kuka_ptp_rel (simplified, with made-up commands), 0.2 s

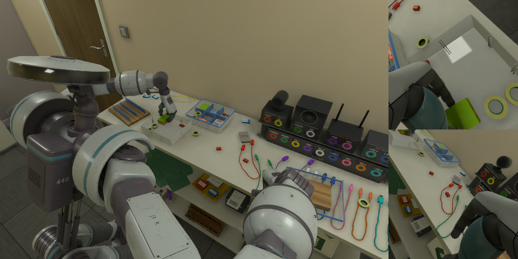R joints 86 122 -76 126 120 -38 -41, 392 -568 164, 1 -1 -100, 87 50 0, 19, tips 21 31 153, 23 86 155, 9 55 93. L joints 94 47 -72 102 80 -84 -37, 676 202 40, 0 44 -90, -1 90 44, 25, tips 21 -27 153, 23 -89 155, 8 -55 93. Torso joints 431. Base. Camera -162 -666 943, 60 46 -65, 58 -82 -5

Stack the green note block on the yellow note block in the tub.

R: PTP_REL {A1 0.02, A2 -0.06, A3 -0.05, A4 -0.10, A5 0.05, A6 -0.03, A7 -0.07}
R: GRIP(18.8)
L: PTP_REL {A1 -0.14, A2 0.36, A3 0.12, A4 -0.10, A5 0.07, A6 0.03, A7 -0.47}
L: GRIP(24.4)
